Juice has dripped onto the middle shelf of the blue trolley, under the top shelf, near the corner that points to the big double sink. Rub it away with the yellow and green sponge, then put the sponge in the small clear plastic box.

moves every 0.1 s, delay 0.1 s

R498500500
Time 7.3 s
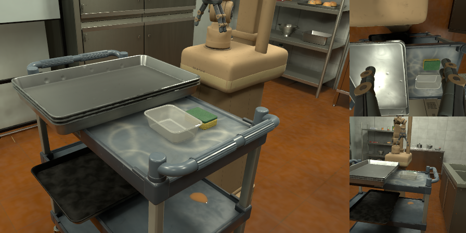C526 R535548530500600500567500426106t500437622i510562623m490562623e551485581

R498500499499502499500
R498501498497506498500
R497503494493512497500
R497505490489520496500
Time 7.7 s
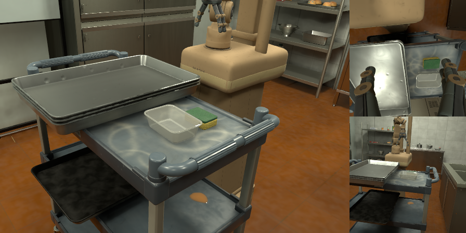C526 R535548529502600497562496422106t500437622i510562623m490562623e551485581

R497506485486529494500
R497508481483536491500
R496510479483540488500
R496512478484542485500
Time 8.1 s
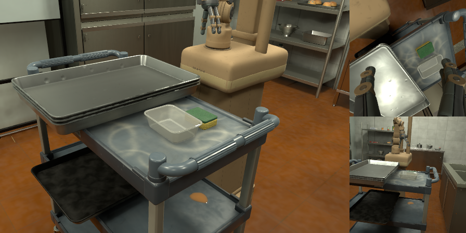C526 R535551521506596473519472406106t500437622i510562623m490562623e552485584

R496514478485542484500
R496516477487543483500
R496518477489543482500
R496521476490543481500
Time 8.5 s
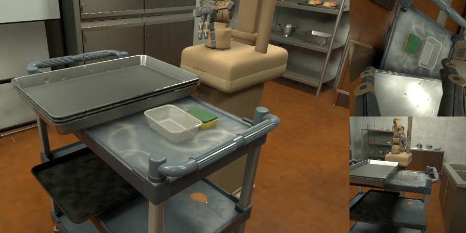C526 R534558510505587451451459423106t500437622i510562623m490562623e551485583

R496524475491542482500
R496526475493542483500
R497522481494534487500
R499513488496520493500
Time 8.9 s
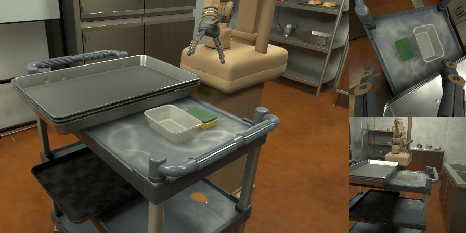C526 R532568499493581442408473473106t500437622i510562623m490562623e548487572

R499507492497512496500
R499507494498510497500
R498509495499509498500
R499508494498509497500
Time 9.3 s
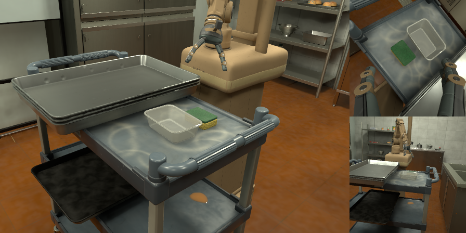C526 R532572496486580442403478493106t500437622i510562623m490562623e548488566

R499507494498509497500
R498507494498509497500
R498512491496514497500
R498524483493526496500
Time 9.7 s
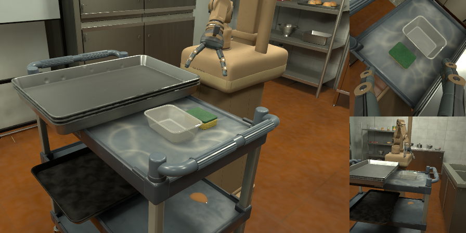C526 R532576493481579442402482509106t500437622i510562623m490562623e548490561

R498532477491534495500
R498534477489534497500
R498532481488529499500
R498527486489523500500
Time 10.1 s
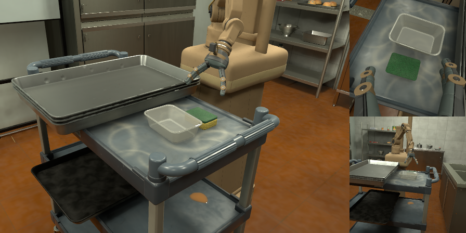C526 R531589483458573446416492554106t500437622i510562623m490562623e553501545

R499520490491517501500
R500513494494511501500
R499508498496506500500
R499503500498503500500
